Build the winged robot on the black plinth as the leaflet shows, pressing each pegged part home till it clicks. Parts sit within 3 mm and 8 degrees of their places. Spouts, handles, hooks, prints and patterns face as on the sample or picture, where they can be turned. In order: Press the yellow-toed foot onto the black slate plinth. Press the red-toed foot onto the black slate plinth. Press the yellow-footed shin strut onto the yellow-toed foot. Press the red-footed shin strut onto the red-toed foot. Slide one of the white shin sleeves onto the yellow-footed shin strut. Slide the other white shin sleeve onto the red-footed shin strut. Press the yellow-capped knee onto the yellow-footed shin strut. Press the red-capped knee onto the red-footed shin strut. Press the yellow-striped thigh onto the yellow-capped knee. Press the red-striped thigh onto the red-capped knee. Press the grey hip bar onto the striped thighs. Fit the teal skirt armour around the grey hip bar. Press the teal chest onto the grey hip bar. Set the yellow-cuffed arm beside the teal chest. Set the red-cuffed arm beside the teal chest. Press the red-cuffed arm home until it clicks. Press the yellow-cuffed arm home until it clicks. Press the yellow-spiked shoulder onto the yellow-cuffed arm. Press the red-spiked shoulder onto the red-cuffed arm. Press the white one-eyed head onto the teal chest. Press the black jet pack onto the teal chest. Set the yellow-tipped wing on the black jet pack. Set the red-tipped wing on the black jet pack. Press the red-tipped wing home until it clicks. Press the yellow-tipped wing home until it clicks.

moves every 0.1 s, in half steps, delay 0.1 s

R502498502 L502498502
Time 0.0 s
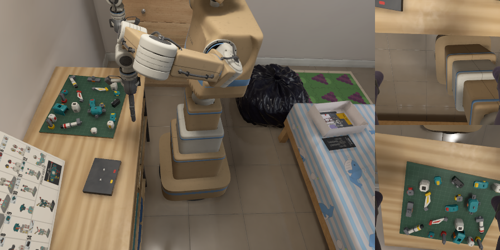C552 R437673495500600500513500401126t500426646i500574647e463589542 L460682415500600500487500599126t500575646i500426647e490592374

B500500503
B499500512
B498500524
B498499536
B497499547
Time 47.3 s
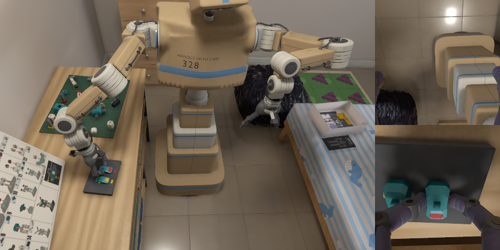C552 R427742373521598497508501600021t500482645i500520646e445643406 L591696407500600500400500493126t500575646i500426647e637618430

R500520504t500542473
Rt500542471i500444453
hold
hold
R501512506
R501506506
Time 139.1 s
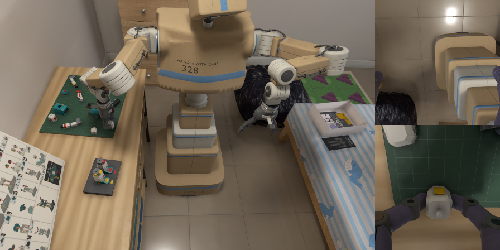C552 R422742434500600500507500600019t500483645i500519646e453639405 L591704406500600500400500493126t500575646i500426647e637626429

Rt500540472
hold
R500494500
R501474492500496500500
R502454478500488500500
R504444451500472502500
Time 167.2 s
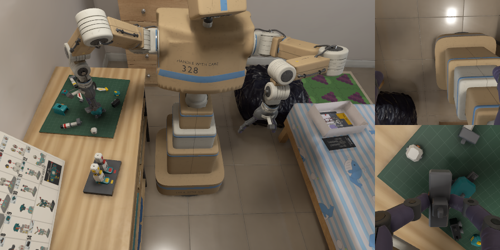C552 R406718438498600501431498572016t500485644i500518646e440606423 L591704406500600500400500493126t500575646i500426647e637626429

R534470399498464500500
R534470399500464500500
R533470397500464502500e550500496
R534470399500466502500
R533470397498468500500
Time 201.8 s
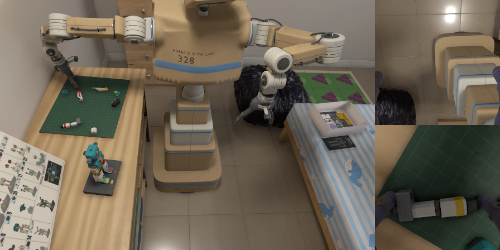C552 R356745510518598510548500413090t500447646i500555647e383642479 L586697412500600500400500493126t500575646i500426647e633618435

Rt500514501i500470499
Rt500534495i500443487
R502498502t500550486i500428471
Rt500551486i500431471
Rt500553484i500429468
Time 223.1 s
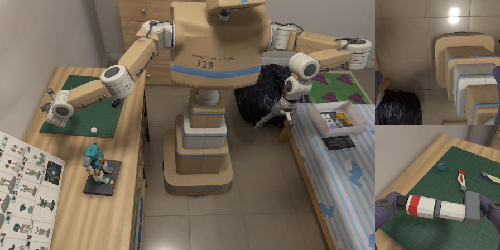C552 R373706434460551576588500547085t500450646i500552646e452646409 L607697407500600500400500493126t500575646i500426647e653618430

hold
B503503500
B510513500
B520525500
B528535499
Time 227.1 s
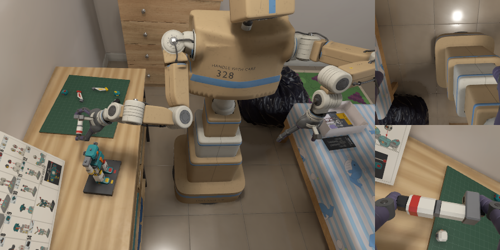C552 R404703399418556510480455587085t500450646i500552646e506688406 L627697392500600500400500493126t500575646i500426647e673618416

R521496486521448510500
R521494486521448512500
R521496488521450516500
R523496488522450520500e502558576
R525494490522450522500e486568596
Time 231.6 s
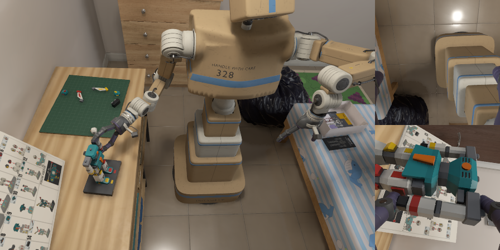C552 R429705379442511420500401486090t500448646i500555646e484711489 L627697392500600500400500493126t500575646i500426647e673618416

Rt500490500i500507501
Rt500493500
Rt500497500i500500499
Rt500501500i500497499
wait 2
R518494527
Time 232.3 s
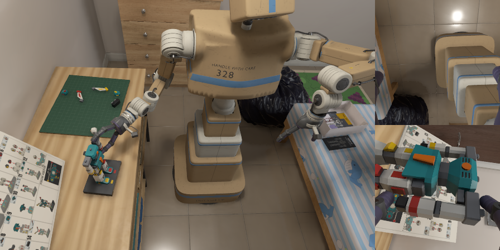C552 R429705379442511420500401486101t500440646i500558646e484711489 L627697392500600500400500493126t500575646i500426647e673618416

R536492549
R545494562
R545496560
R538498549
R527498536
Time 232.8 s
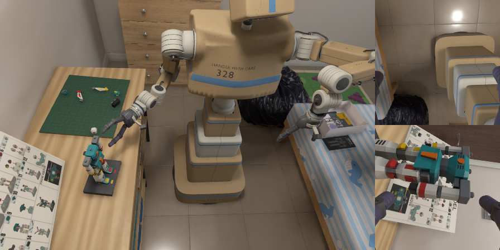C552 R437704390442511420500401486101t500440646i500558646e493706500 L627697392500600500400500493126t500575646i500426647e673618416

R514498519
R505498508
hold
hold
hold
R500508502e502512498 L500508502e500512500
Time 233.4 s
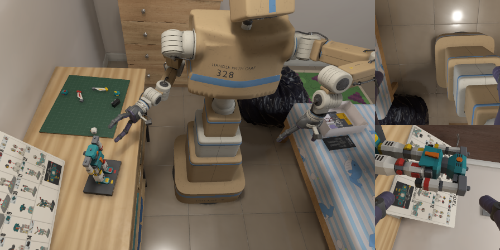C552 R441704394442511420500401486101t500440646i500558646e498703505 L627697392500600500400500493126t500575646i500426647e673618416

R500524502e506528496 L500524502e500526498
R500534502e508540495 L500534502e500538498
R500532502e508538495 L500532502e500536498
R500520502e508526495 L500520502e500524498
hold
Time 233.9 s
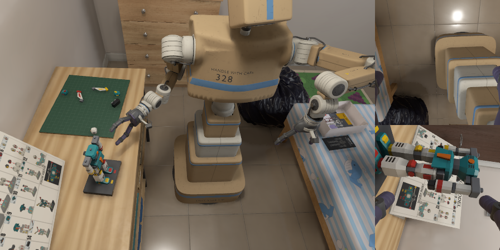C552 R441711394442511420500401486101t500440646i500558646e499710504 L627704392500600500400500493126t500575646i500426647e673625415

hold
hold
hold
hold
R498494502 L498494502
R498482502e504488496 L498480502e498484500
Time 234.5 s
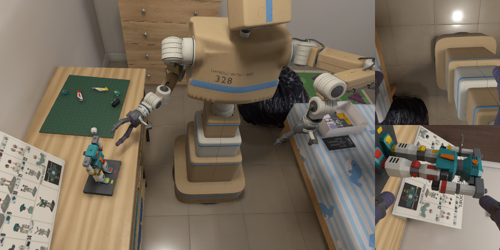C552 R441712394442511420500401486101t500440646i500558646e500711504 L627705392500600500400500493126t500575646i500426647e673626415

R500466502e508472495 L500466502e500468502
R500460502e508462495 L500460502e500460500
R500468502e506468496 L500468504e500470500
Re504484496
R500494502 L500494502
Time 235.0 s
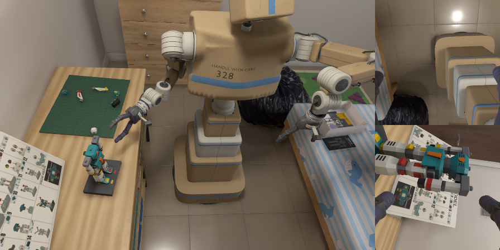C552 R441705395442511420500401486101t500440646i500558646e501705504 L627697392500600500400500493126t500575646i500426647e673619416

hold
hold
hold
R477494516502510502500t500510500i500488500
R454492530502518502500t500511500
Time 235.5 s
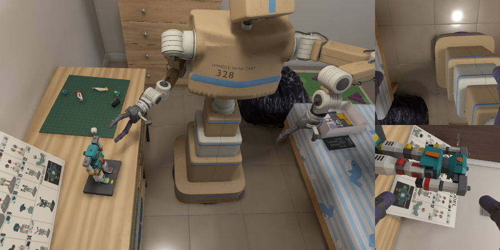C552 R441704395441511420500401486100t500441646i500558646e502704504 L627697392500600500400500493126t500575646i500426647e673618416

R437492541502528502500t500510500i500494500
R430492546504534502500t500499501i500498501
R430492546506538501500t500507501i500480499e518526452
R431490544504540502500t500498500i500497500e505528443
R435492542504540502500t500502499e506530433
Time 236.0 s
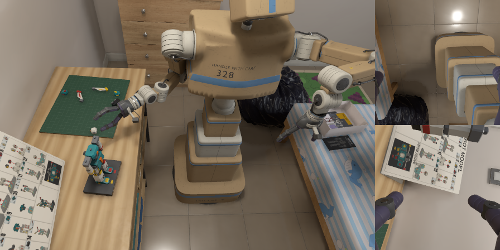C552 R423703406421513440498402483070t500453647i500540646e504707498 L627697392500600500400500493126t500575646i500426647e673619416

R437492541504540502500t500500499e513530419
R439492539504540502500t500502500e512528409
R437492539504540502500
R433492542506540501500
R431492544506540501500
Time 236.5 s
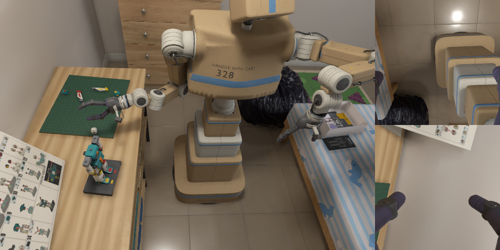C552 R406701417405513471493402481075t500453646i500546646e505714479 L627697392500600500400500493126t500575646i500426647e673618416

R429490544504540502500
R428490546504540502500e464502409
R433492542504532500500e463498425
R447492535502524500500
R472494520
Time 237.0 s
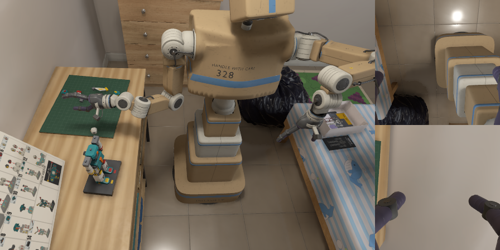C552 R388699429401512502488403480075t500453646i500546646e497716458 L627697392500600500400500493126t500575646i500426647e673618416

hold
R500496504500502500500
R500496502
hold
hold
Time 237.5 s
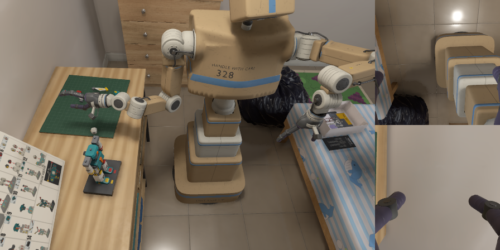C552 R386699430401512506487403480075t500453646i500546646e494716455 L627697392500600500400500493126t500575646i500426647e673618416

R500496502
R498490502498502502500
R496484500494506504500
R492478501490508505500e497494464
R490472501486510505500e498490452
R488466503482514506500e497486440
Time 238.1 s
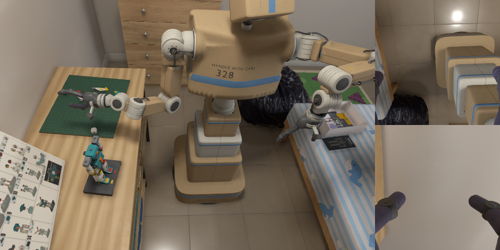C552 R385697430401510509488402484075t500453646i500546646e493715451 L627697392500600500400500493126t500575646i500426647e673618416

R486462505481518508500e494480432
R487460507476520506500e492474424
R487458511474524506500e491466416
R489460515472528504500e490456410
R492464519470530503500e490446409
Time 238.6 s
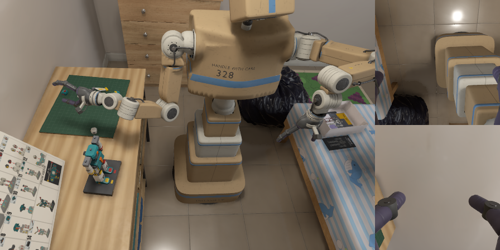C552 R381687432403508524493400505075t500453646i500546646e491709433 L627697392500600500400500493126t500575646i500426647e673618416

R496468522470532499500e490436407
R500472524468534497500e488422407
R504480524467534493500e486412411
R508488521465534489500e485400417
R513498517465534485500e484390425
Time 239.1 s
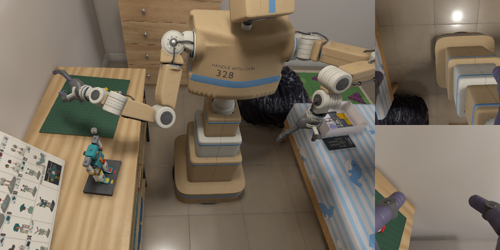C552 R380681437414520547497406534075t500453646i500546646e488691409 L627697392500600500400500493126t500575646i500426647e673618416

R519504510464532481500e484380435
R524508504464530477500e483372445
R530512493464528473500e480368460
R535514485463524469500e482362473
R538512475463520467500e477362486
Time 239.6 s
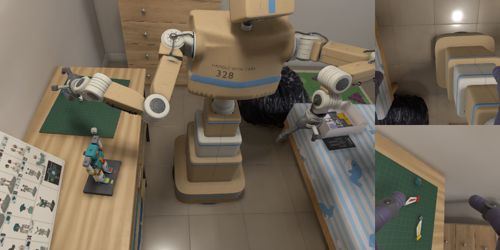C552 R386684439436551558495423563075t500453646i500546646e483660394 L627697392500600500400500493126t500575646i500426647e673618416

R539506467465516467500e478370502
R543502458465512465500e477372514
R542496454467508465500e478376526
R542488450469502469500e479386536
R542482448469500469500e480396544
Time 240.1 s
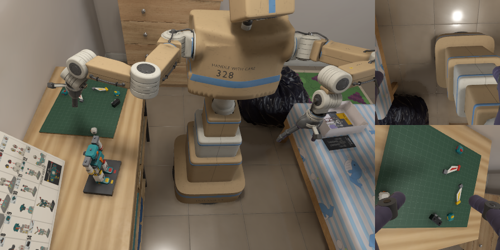C552 R397687429464583543485449585075t500453646i500546646e477626395 L627697392500600500400500493126t500575646i500426647e673618416

R540476450469498470500e478408548
R536470455472496472500e478418552
R535466459474494476500e482428554
R531466463476492480500e484440552
R527466468478492482500e484448550
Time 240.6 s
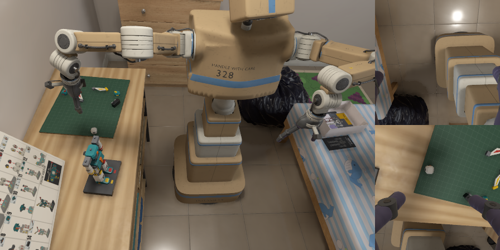C552 R407682415486597519473478594075t500453646i500546646e472603408 L627697392500600500400500493126t500575646i500426647e673618416

R524466472483492485500e486458545
R520470478485492487500e487468539
R517474485487494491500e489476533
R513478489489496493500
R509484493494498495500
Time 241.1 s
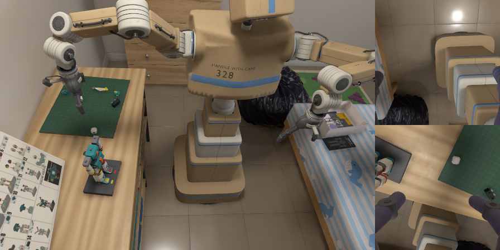C552 R413674407498600503465496594075t500453646i500546646e469592419 L627697392500600500400500493126t500575646i500426647e673618416

R506490499
R502496502498500500500
R502496502
hold
hold
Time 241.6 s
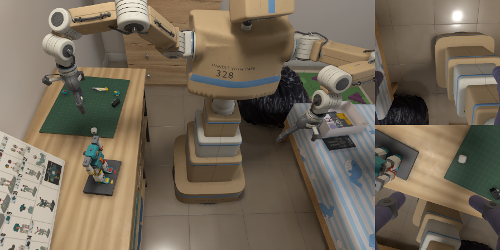C552 R414672406500600500464500593075t500453646i500546646e469591421 L627697392500600500400500493126t500575646i500426647e673618416

hold
hold
R504498504
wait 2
R502496504
hold
R502498502
R511506487
R520518470
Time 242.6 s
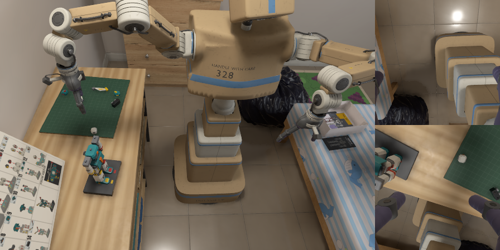C552 R414672406500600500464500593075t500453646i500546646e469591421 L627697392500600500400500493126t500575646i500426647e673618416

R528530453
R533536441
R533538441500498500500
R532536447
R523532464
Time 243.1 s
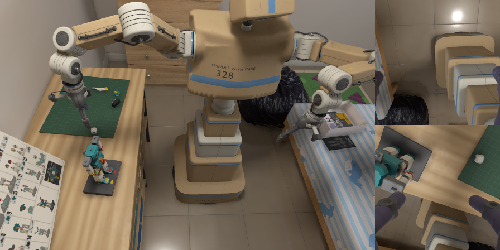C552 R420681393500600501464499593075t500453646i500546646e472595414 L627697392500600500400500493126t500575646i500426647e673618416

R516526479
R509514491
hold
R502498502
hold
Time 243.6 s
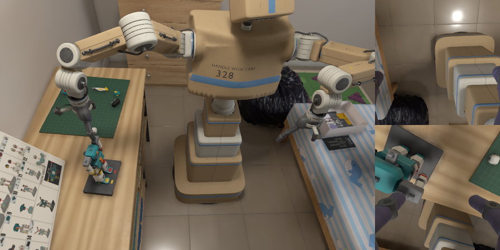C552 R424687387500600500463500593075t500453646i500546646e473599410 L627697392500600500400500493126t500575646i500426647e673618416

hold
R500500504
R500504504
R500508504498502500500
R502508502
R502506502
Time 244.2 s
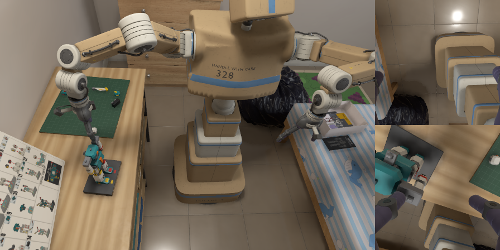C552 R424689387500600500464500593075t500453646i500546646e473600410 L627697392500600500400500493126t500575646i500426647e673618416

R502506502
R502508504
R502512504
R500516502502500500500
R500518502
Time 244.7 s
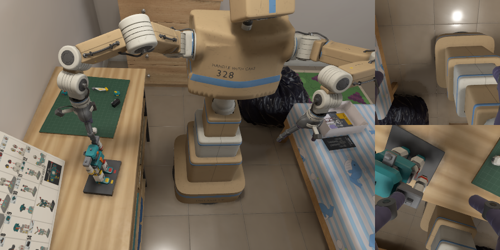C552 R424690387500600498464502593076t500453646i500546646e473600409 L627697392500600500400500493126t500575646i500426647e673618416

R500518502
hold
hold
R500506504
R500498504
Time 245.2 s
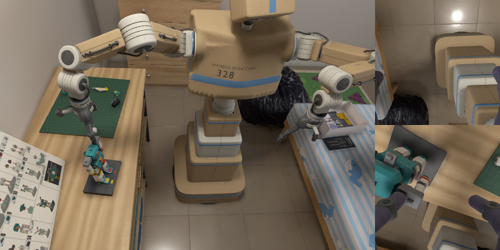C552 R424691387501600496464504593075t500453645i500546646e472600409 L628697392500600500400500493126t500575646i500426647e673619416

R500488502t500500501
R500482504t500500501
R502484504
R503490506
Rt500500499
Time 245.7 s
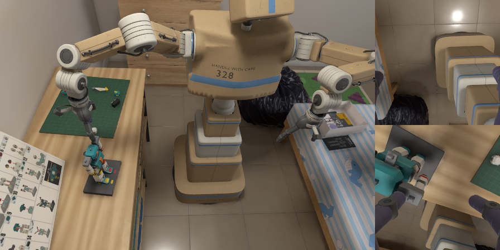C552 R424688387500600499464501593075t500453647i500546646e473599410 L627697392500600500400500493126t500575646i500426647e673618416

hold
R502494498
R501480484
R499468464
R499476438
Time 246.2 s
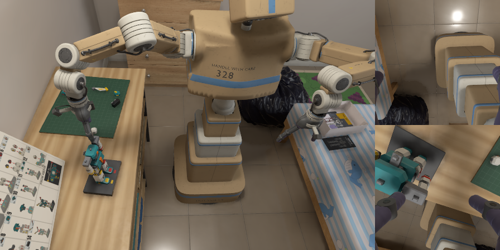C552 R423686384500600500464500593075t500453646i500546646e473599410 L627697392500600500400500493126t500575646i500426647e673618416

R497494422
R496512432500500500500
R496518454
R500510480
hold
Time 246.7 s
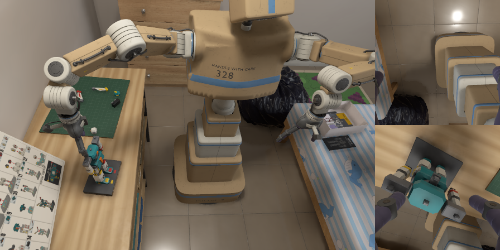C552 R422687368500600501464500593075t500453646i500546646e464605410 L627697392500600500400500493126t500575646i500426647e674618416

hold
hold
R502502502
R502506502
R502508504
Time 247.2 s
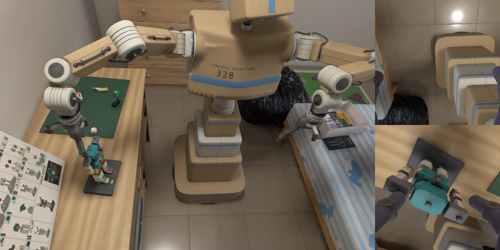C552 R422688368500600500464500593075t500453646i500546646e464606410 L627697392500600500400500493126t500575646i500426647e674618416

R504506504
R504506504
R502508504
R502508504
R502510504t500501501
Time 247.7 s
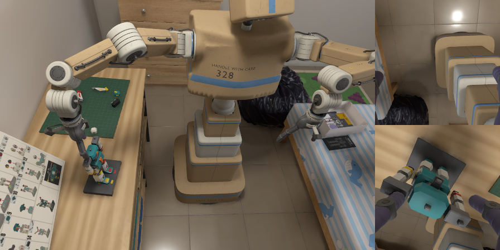C552 R422690368500600499464501593076t500452645i500546646e464607409 L627697392500600500400500493126t500575646i500426647e674618416

R500514504
R500516504t500502501
hold
Rt500503501
hold
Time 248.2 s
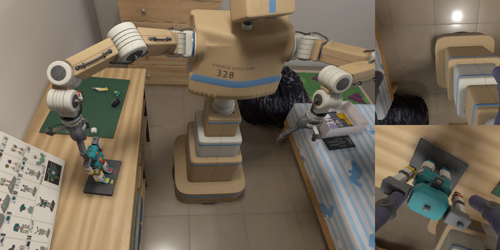C552 R423691368501600497464503593077t500452645i500546646e464607409 L628697392500600500400500493126t500575646i500426647e673618416

Rt500504501
hold
R501518506
R499522506
Rt500504502
R499520508
hold
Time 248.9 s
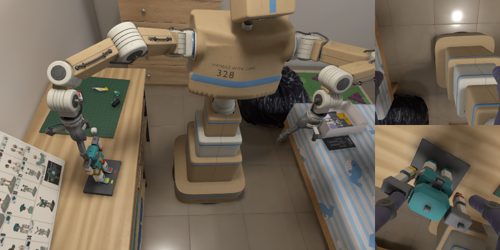C552 R423691367501600496464504593076t500452646i500546646e464608409 L628697392500600500400500493126t500575646i500426647e673618416

hold
R499524508t500505501
R499528508
hold
hold
R499530508t500506501
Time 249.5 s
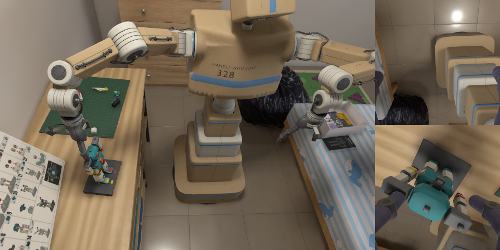C552 R423691367501600494464506593077t500452646i500546646e464608409 L628697392500600500400500493126t500575646i500426647e673618416

hold
R499530510
hold
Rt500507502
hold
R499530510
R499532510t500508502
R499534510
hold
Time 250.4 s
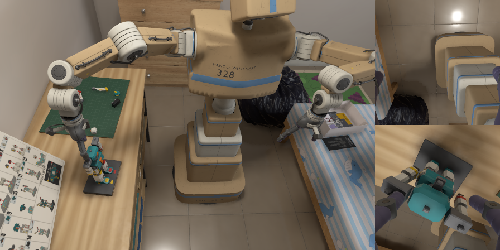C552 R423691367501600493463507593077t500452646i500546646e464608409 L628697392500600500400500493126t500575646i500426647e673618415

hold
R499520510t500509501
R499504510
R499490510t500509501
R499482508
R501482508t500504501
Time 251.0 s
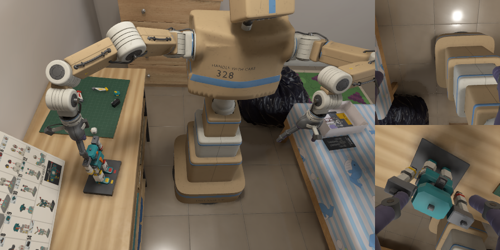C552 R422690368501600497464503593070t500459647i500546646e464607409 L627697392500600500400500493126t500575646i500426647e673619416

Rt500496499
Rt500493499
Rt500493499
hold
R502494504
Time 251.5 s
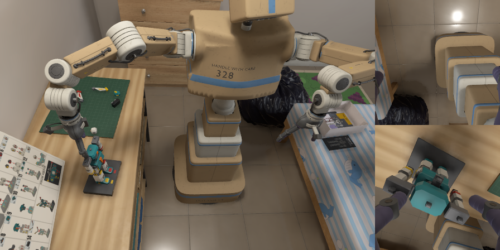C552 R422688368500600500464500593074t500454646i500546646e464606409 L627697392500600500400500493126t500575646i500426647e674618416

R502492504
R502492504
hold
hold
hold
R502502502
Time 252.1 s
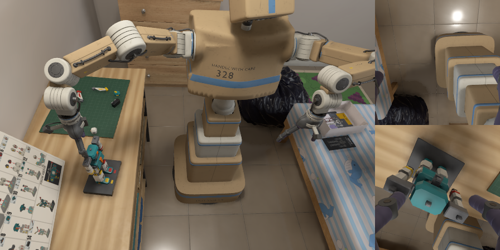C552 R422687368500600500464500593075t500454646i500546646e464606410 L627697392500600500400500493126t500575646i500426647e674618416

R502506502
R502506504
R502506504
R502508504
R502508504
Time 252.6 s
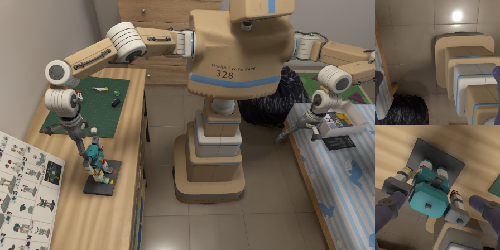C552 R422690368500600500464500593075t500454646i500546646e464607409 L627697392500600500400500493126t500575646i500426647e674618416

R502508504
R502512504
R502514504
R500516504t500502500
hold
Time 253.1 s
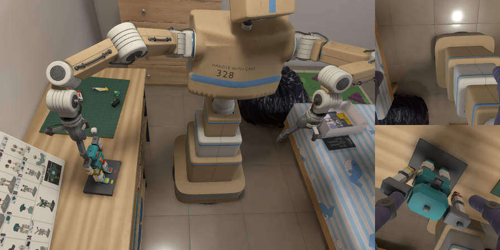C552 R422690368500600498464502593077t500452646i500546646e464608409 L627697392500600500400500493126t500575646i500426647e673618416

R501514506t500503501
R501514506
hold
Rt500503501
R501518506t500503501
R501520506
R501520508t500504502
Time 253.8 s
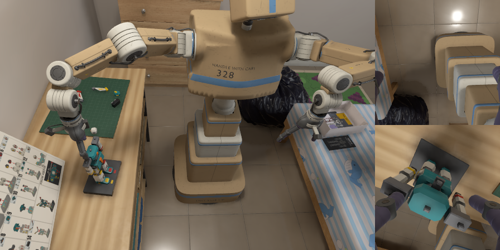C552 R422691367501600496464504593076t500452645i500546646e464608409 L628697392500600500400500493126t500575646i500426647e673618416

hold
hold
hold
R499524508t500505501
R499528508
hold
